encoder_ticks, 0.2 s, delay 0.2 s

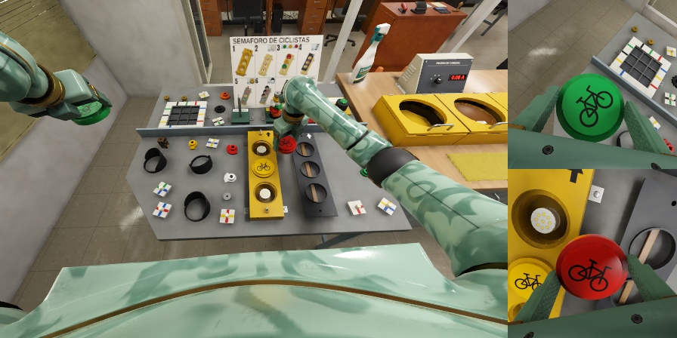R joints 54 19 -50 78 93 -127 -121, 519 -150 104, 0 1 -100, 46 -89 -1, 83. L joints 72 71 -59 125 88 -112 -71, 479 384 318, 58 28 -77, 43 -90 0, 81. Torso joints 426. Base. Camera 108 -4 589, 53 -3 -85, -6 -100 0
2665,2265,1482,2938,3110,599,670,83,2865,2861,1380,3472,3052,775,1240,81,426,0,0,2048

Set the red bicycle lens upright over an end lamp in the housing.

2692,2207,1476,2862,3079,618,464,73,2865,2861,1380,3473,3052,775,1241,72,426,0,0,2048
